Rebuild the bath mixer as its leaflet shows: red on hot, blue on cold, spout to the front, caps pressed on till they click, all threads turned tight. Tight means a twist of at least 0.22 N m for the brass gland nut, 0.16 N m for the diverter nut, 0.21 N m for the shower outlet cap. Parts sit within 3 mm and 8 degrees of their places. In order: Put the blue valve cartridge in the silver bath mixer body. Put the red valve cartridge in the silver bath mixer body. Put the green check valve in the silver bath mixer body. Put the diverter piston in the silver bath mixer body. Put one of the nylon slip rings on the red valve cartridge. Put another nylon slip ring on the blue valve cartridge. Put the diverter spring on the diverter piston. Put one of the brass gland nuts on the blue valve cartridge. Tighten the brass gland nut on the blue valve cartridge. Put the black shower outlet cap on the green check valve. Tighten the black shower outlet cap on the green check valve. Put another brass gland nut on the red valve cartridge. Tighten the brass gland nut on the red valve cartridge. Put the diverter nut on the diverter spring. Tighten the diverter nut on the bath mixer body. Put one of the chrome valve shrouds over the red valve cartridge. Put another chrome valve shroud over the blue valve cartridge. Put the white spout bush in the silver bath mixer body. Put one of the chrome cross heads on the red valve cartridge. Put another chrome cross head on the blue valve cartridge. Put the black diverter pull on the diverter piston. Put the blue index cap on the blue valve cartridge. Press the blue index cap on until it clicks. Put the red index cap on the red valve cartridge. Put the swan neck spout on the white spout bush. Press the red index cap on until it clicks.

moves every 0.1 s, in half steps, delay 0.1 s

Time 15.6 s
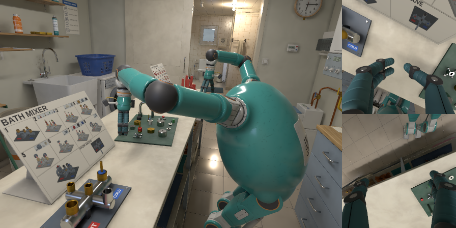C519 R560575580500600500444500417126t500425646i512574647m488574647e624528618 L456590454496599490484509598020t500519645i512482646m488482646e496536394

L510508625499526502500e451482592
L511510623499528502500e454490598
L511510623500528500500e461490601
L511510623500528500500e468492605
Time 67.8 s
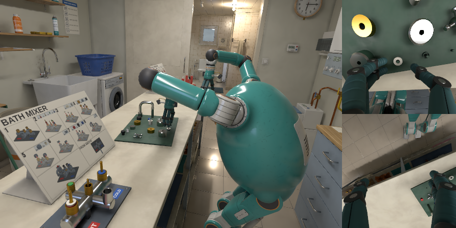C519 R560575580500600500444500417126t500425646i512574647m488574647e624527618 L503612536499600497536503593049t500534646i512467647m488468647e481537468

L501516498i500505500m500505500
L500526496t500494500i500505500m500505500
L499532497t500494500i500505500m500505500
L501530498t500494500i500505500m500505500
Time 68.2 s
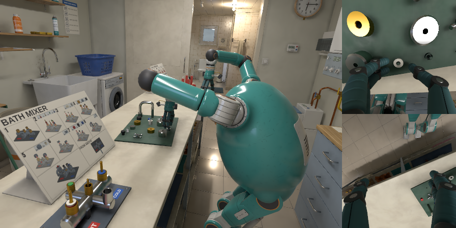C519 R560575580500600500444500417126t500425646i512574647m488574647e624527618 L503616536499600497536503593039t500528646i512472647m488472647e480539468

L500520500t500494500i500505500m500505500
L500508500t500494500i500505500m500505500
Lt500495500i500505500m500505500
Lt500494500i500505500m500505500
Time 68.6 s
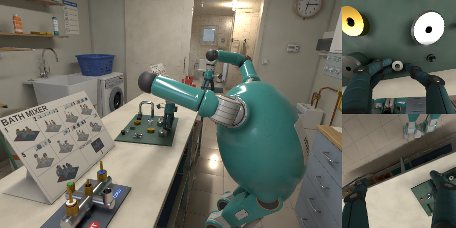C519 R560575580500600500444500417126t500425646i512574647m488574647e624527618 L503619536499600498536502593027t500522646i512478647m488478647e480541468

Lt500494500i500505500m500505500
Lt500494500i500505500m500505500
Lt500494500i500505500m500505500
Lt500499500i500501500m500505500
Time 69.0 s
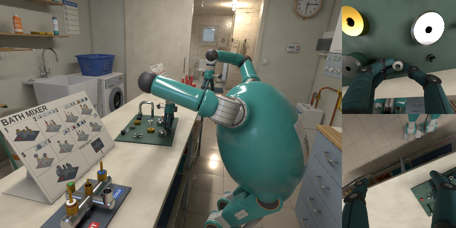C519 R560575580500600500444500417126t500425646i512574647m488574647e624527618 L503619536499600498536502593017t500517646i512483647m488483647e480541468

Lt500497499i500503499m500502499
Lt500493497i500505498m500504498
Lt500490496i500507497m500506497
L499498497
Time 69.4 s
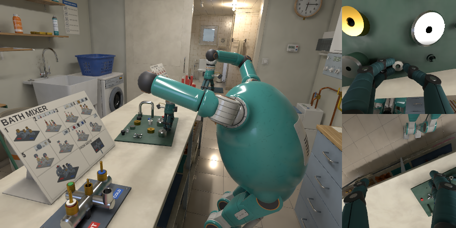C519 R560575580500600500444500417126t500425646i512574647m488574647e624527618 L503619536499600498536502593015t500516645i512484647m488485647e480541468

L499486497
L498468499m500506498
L500456500
L500460500
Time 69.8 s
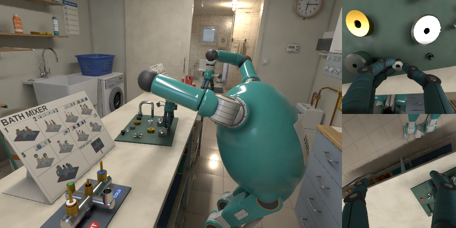C519 R560575580500600500444500417126t500425646i512574647m488574647e624527618 L503614536499600498536503593014t500515645i512484646m488485646e480539468

L500472500
hold
L500496500
hold
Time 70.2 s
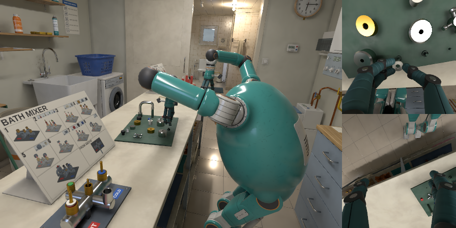C519 R560575580500600500444500417126t500425646i512574647m488574647e624527618 L503609536499600498536503593014t500515645i512484646m488485646e480536467

hold
L495494488500496500500
L489488472500490500500
L478478445500482500500
L470474421500474500500e492474412
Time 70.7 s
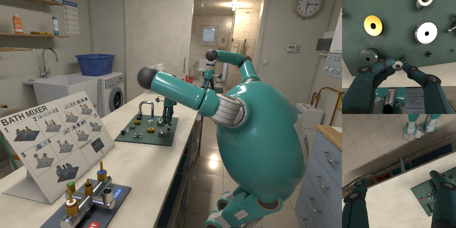C519 R560575580500600500444500417126t500425646i512574647m488574647e624527618 L501607531499600497531503595014t500515645i512484646m488485646e480536464

L464472402500466500500
L460474391501462498500
L457476388499460497500
L457476388498460499500
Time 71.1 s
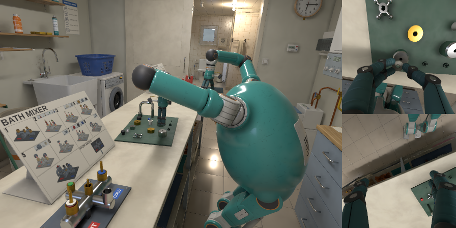C519 R560575580500600500444500417126t500425646i512574647m488574647e624527618 L493602510500600498506502600014t500515645i512484646m488485646e479532441

L457478388498460499500
L457478388498458499500
L457476388498458499500
L457476388498460499500
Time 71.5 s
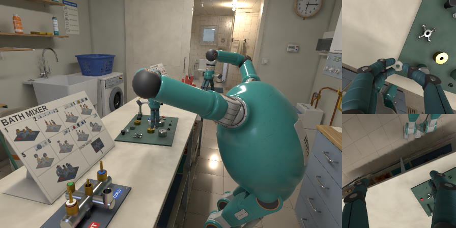C519 R560575580500600500444500417126t500425646i512574647m488574647e624527618 L484596486501600498475502597013t500515645i512484646m488485646e485532415

L457476388498460499500
L458476390497460501500
L457478388497460501500
L457478388500460500500
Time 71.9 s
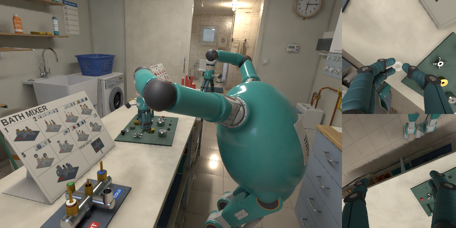C519 R560575580500600500444500417126t500425646i512574647m488574647e624527618 L474591462502600498447502585013t500515645i512484646m488485646e497535394

L457476388500458500500
L459476388498460499500e548518457
L457478388498460499500e539522466
L456478389498460499500
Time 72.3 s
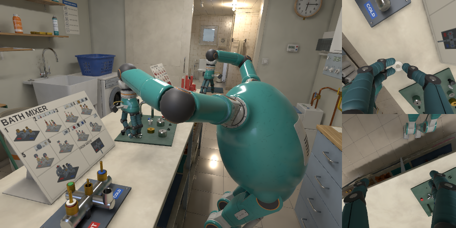C519 R560576580500600500444500417126t500425646i512574647m488574647e624527618 L465586437503600499424503565013t500515645i512484646m488485646e509539381

L457480388497460501500
L459486388497460501500
L460496396497462501500
L465506409497468501500e510504494
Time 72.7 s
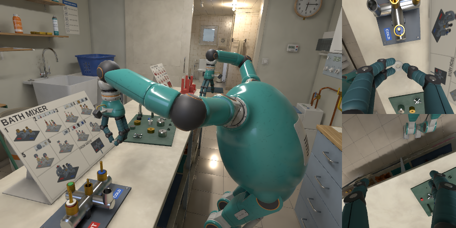C519 R560575580500600500444500417126t500425646i512574647m488574647e624527618 L456582413503600500408503539013t500515645i512484646m488485646e516542376

L475514434498478499500e504508495
L484514461500488500500
L493508483499494502500
hold
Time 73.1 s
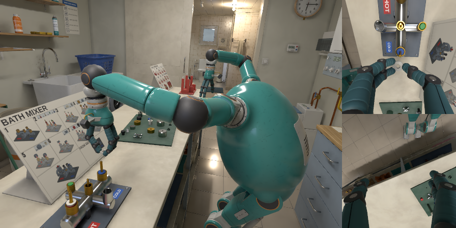C519 R560575580500600500444500417126t500425646i512574647m488574647e624527618 L451585401504600500403504526013t500515645i512484646m488485646e517543375

L499500502
hold
hold
hold
L496508494
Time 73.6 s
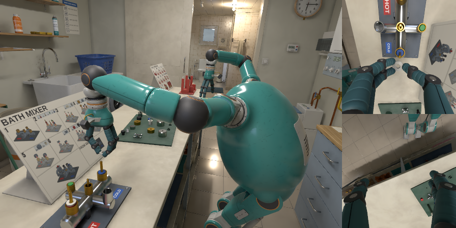C519 R560575580500600500444500417126t500425646i512574647m488574647e624527618 L451585401503600500403503525013t500515645i512484646m488485646e518543375

L493516488
L493526488
L495530493
L497528496
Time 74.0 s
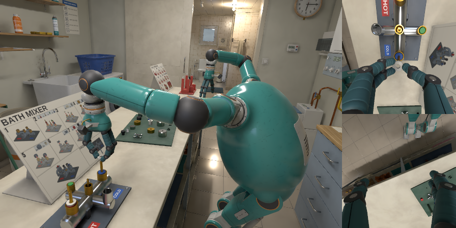C519 R560575580500600500444500417126t500425646i512574647m488574647e624527618 L449589399503600500403503525013t500515645i512484646m488485646e518543375

L501526498
L500532500
L500538500
L500534500
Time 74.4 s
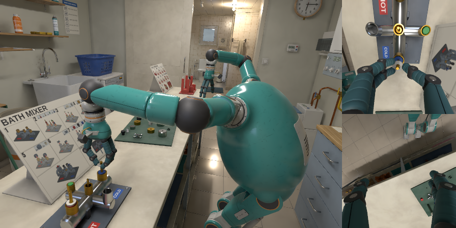C519 R560575580500600500444500417126t500425646i512574647m488574647e624527618 L449596398503600500403503525013t500515645i512484646m488485646e518543375

L500524500
L500514500
hold
hold
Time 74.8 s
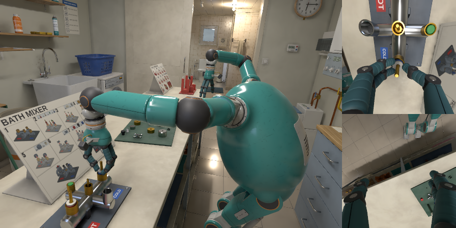C519 R560575580500600500444500417126t500425646i512574647m488574647e624527618 L449600398503600500403503525013t500515645i512484646m488485646e519543374

L500500500t500494498i500504499m500505498
L500500500500502500500t500498499i500502499m500502499
Lt500501500i500499500m500499500
Lt500502500i500498500m500498500
Lt500503500i500497500m500497500
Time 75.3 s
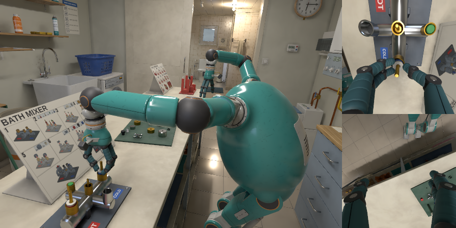C519 R560575580500600500444500417126t500425646i512574647m488574647e624527618 L449600398503600500404503526016t500517645i512483646m488484646e519543374

L500498500t500504500i500495500m500495500
L500484500t500506500i500494500m500494500
L500468500500498500500i500496500
L501450503
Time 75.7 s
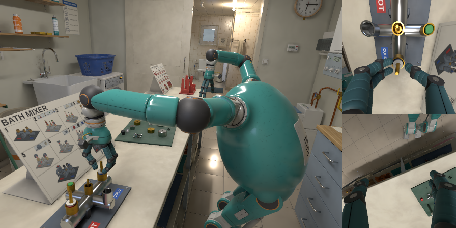C519 R560575580500600500444500417126t500425646i512574647m488574647e624527618 L449598398503600500404503526027t500522646i512478646m488479646e519543374

L499440511e488502505
L498452535
L497474561498502499500
L495496591498504499500
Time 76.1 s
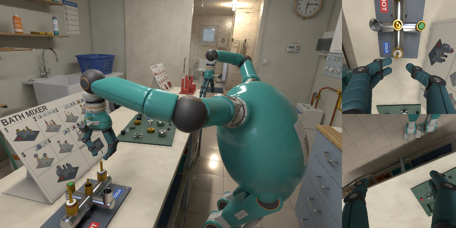C519 R560575579500600500444500417126t500425646i512574647m488574647e624527618 L449588403503600500403503525030t500524645i512477646m488477646e517542375

L495510615
L495518629500504500500
L496522632
L495524633501504498500
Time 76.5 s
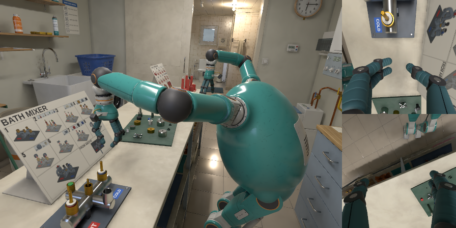C519 R560575580500600500444500417126t500425646i512574647m488574647e624527618 L448590428503600499404504528030t500524646i512477646m488477646e508539382

L494524631
L494524631502504501500
L496524632e442488581
L496524632502504501500e444490591
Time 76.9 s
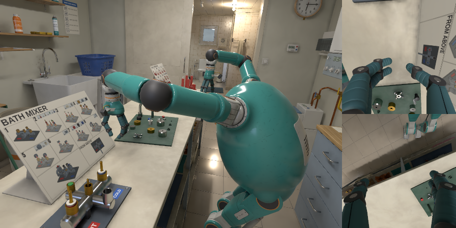C519 R560575580500600500444500417126t500425646i512574647m488574647e624527618 L447595457504600499405504531030t500524645i512477646m488477646e494537397

L493522632500504500500e449492600
L494524631500504500500
L494522631
L496526630502504501500
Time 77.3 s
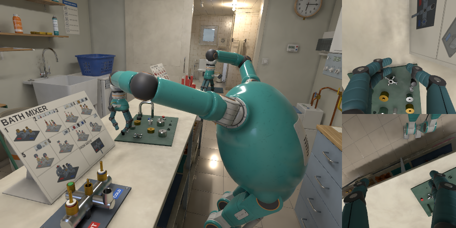C519 R560575580500600500444500417126t500425646i512574647m488574647e624528618 L446600485504600498406505533030t500524646i512477646m488477646e482535418

L495528629
L495530620500504500500
L496532603
L498528572501502503500
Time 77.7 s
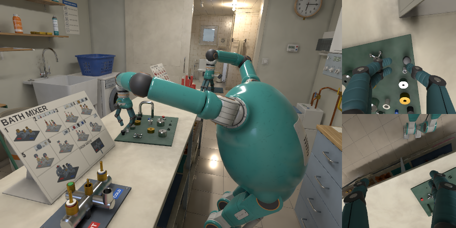C519 R560575580500600500444500417126t500425646i512574647m488574647e624528618 L445606512505600498407505536030t500524646i512477646m488477646e476539443

L499520544
L497510519e502500519
hold
hold
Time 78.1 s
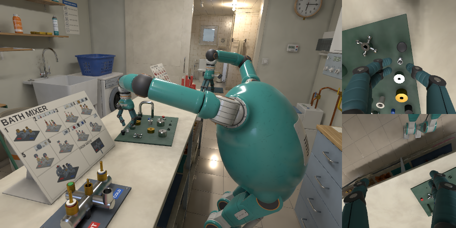C519 R560575580500600500444500417126t500425646i512574647m488574647e624528618 L445610520504600498407504536030t500524646i512477646m488477646e476542455

hold
L496514503
L496528505
L498536504
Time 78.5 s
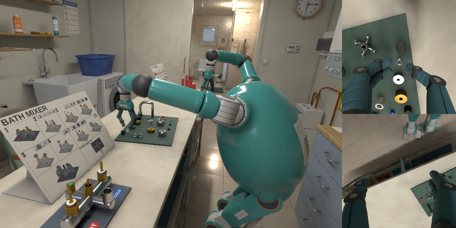C519 R560575580500600500444500417126t500425646i512574647m488574647e624527618 L445612520504600499407504536030t500524646i512477646m488477646e476542455

L499532502
L500518500
L500506500
hold
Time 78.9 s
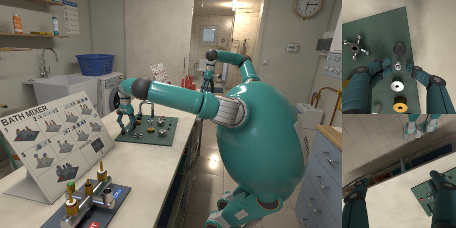C519 R560575580500600500444500417126t500425646i512574647m488574647e624527618 L444618521504600499407504536030t500524646i512477646m488477646e476546456

hold
Lt500495500i500504500m500504500
hold
Lt500495500i500504500m500504500
Lt500495500i500504500m500505500
Lt500495500i500504500
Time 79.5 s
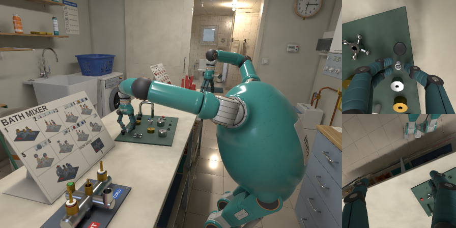C519 R560575580500600500444500417126t500425646i512574647m488574647e624527618 L444618521504600499407504536022t500519645i512480646m488481646e476546456

Lt500495500i500504500m500505500
Lt500495500i500504500m500505500
Lt500495500i500504500m500505500
Lt500495500i500504500m500505500
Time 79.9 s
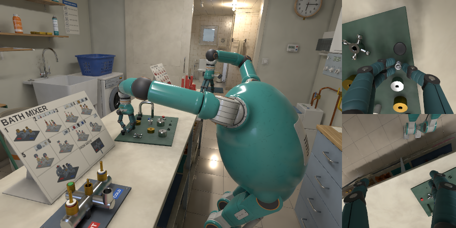C519 R560575580500600500444500417126t500425646i512574647m488574647e624527618 L444618521504600499407504536011t500513645i512485646m488486646e476546456

Lt500495500i500504500m500505500
Lt500500499i500505500m500501500
Lt500497498i500502499m500502499
Lt500493497i500504498m500504498
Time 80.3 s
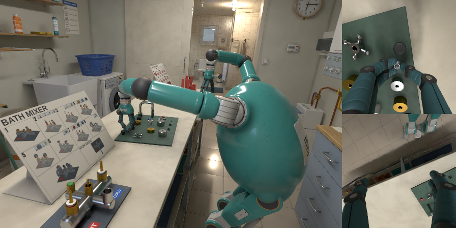C519 R560575580500600500444500417126t500425646i512574647m488574647e624527618 L444617521504600499407504536005t500510646i512488647m488489647e476545456

Lt500493497i500502498
L500496500t500495498m500503499
L500488500i500504499
L500474500t500497499
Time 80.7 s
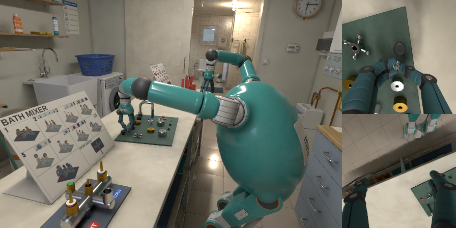C519 R560575580500600500444500417126t500425646i512574647m488574647e624527618 L444617521504600498407504536002t500508645i512487646m488491646e476545456

L500460500m500502499
L500458500
L500466500
L500482500
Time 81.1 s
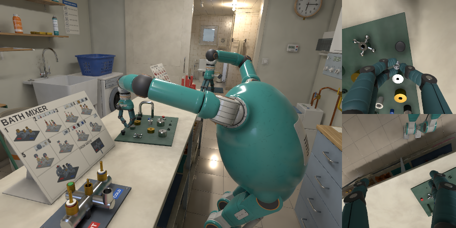C519 R560575580500600500444500417126t500425646i512574647m488574647e624527618 L444610521503600499407504536003t500509645i512488647m488491646e476542455

hold
hold
hold
L500492487501496498500
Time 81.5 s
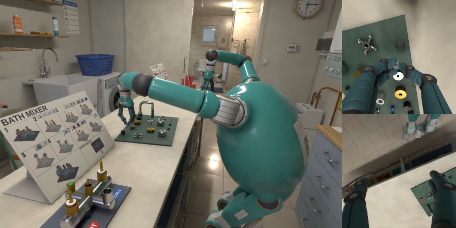C519 R560575580500600500444500417126t500425646i512574647m488574647e624527618 L444608521504600499407504536003t500509645i512488647m488491646e477541455

L500484469501494498500
L500476437500488500500
L500474409500480500500
L500474386500474500500
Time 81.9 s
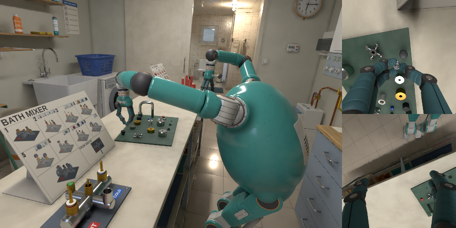C519 R560575580500600500444500417126t500425646i512574647m488574647e624527618 L444604511504600499405504529003t500509645i512488647m488491646e477539448

L498474377498472499500e521478390
L500474373498470499500i500505498m500501500e529480392
L500476373499470497500t500496498
L500476373501470498500
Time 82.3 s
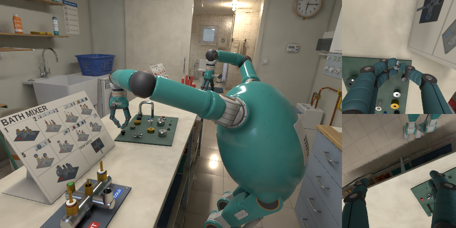C519 R560575580500600500444500417126t500425646i512574647m488574647e624528618 L444598485504600500400504508003t500509645i512488647m488491646e481535424

L500478373500470500500t500497499
L500476373498470499500
L499476375498472499500
L500476373498472499500
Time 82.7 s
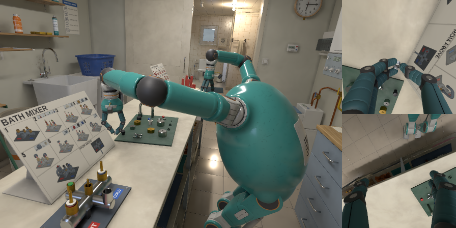C519 R560575580500600500444500417126t500425646i512574647m488574647e624528618 L444593457504600501401504486003t500509645i512488646m488491646e490535403

L500476373498470499500
L500476373498470499500
L500476373498470499500
L500478373498470499500
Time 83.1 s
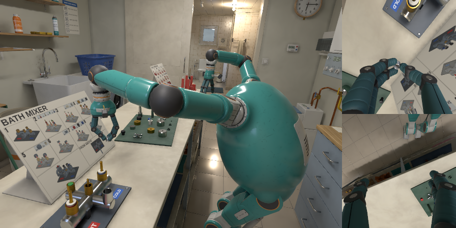C519 R560575580500600500444500417126t500425646i512574647m488574647e624528618 L444588430504600502407504465003t500509645i512488646m488491646e502538388

L500478373500470500500
L500480373500470500500e535516470
L500484373498470499500
L501496385498474499500
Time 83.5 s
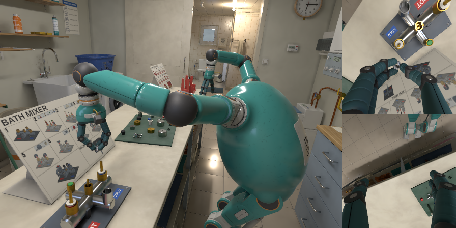C519 R560575580500600500444500417126t500425646i512574647m488574647e624528618 L443583402504600503417505444003t500509645i512488646m488491646e511541380

L500506395498478499500t500495498i500505498m500502499
L500512427498484499500
L500514455497490501500t500497499m500501500
L498510481
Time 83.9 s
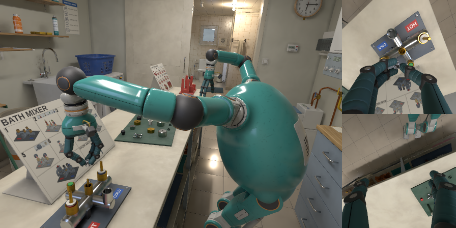C519 R560575579500600500444500417126t500425646i512574647m488574647e624528618 L444585383504600503426505433002t500509645i512488646m488491646e514542377

hold
L500500500i500504498m500501499
hold
hold
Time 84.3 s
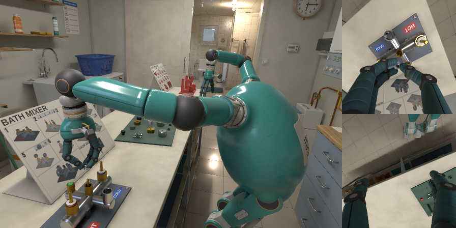C519 R560575580500600500444500417126t500425646i512574647m488574647e624528618 L443585381503600503427504432003t500509645i512488646m488491646e515542377

hold
L504508495
L507516490
L506526487502500501500
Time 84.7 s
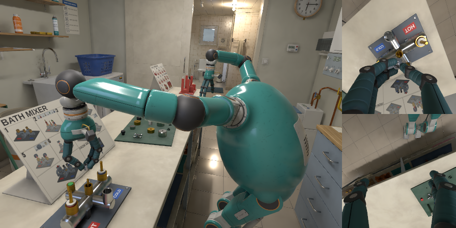C519 R560575580500600500444500417126t500425646i512574647m488574647e624528618 L444587380504600502427504432003t500509645i512488646m488491646e515542376

L504530491e509512491
L503528495
L500524500
L502528501
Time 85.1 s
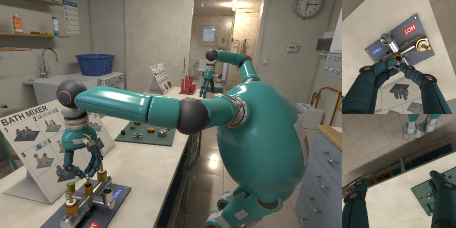C519 R560575580500600500444500417126t500425646i512574647m488574647e624527618 L445592379503600503427504432003t500509645i512488646m488491646e517544375

L500530500
L500528500
L500522500
L500512500
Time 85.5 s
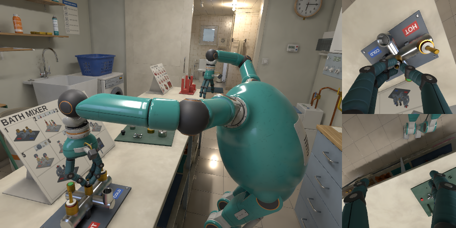C519 R560575580500600500444500417126t500425646i512574647m488574647e624527618 L445598379503600503427504432003t500509645i512488646m488491646e518544374

hold
hold
Li500503499
Lt500499500i500501500
Lt500501500i500499500m500499500
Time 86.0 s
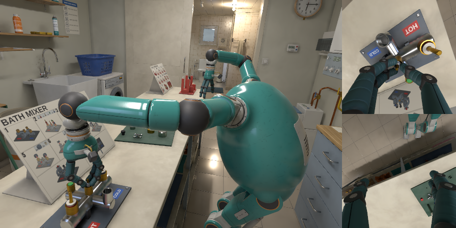C519 R560575580500600500444500417126t500425646i512574647m488574647e624527618 L445599379503600503427504432003t500509645i512488646m488491646e518544374

L500500500500502500500t500502500i500498500m500498500
Lt500504500i500497500m500496500
L500498500t500505500i500496500m500495500
L500486500t500513500i500487500m500486500
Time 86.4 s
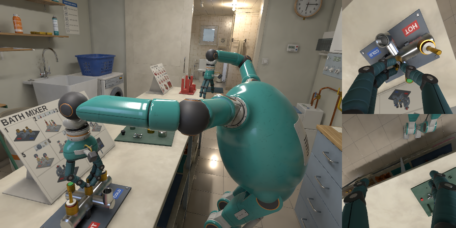C519 R560575580500600500444500417126t500425646i512574647m488574647e624527618 L445599379503600503426504433007t500512646i512486646m488489646e518544374

L499472502500498500500t500520500i500480500m500480501
L499460515500500500500t500525500i500476501m500476501
L501452534500506500500t500519499i500483500m500481500
L501446561500512500500i500491500
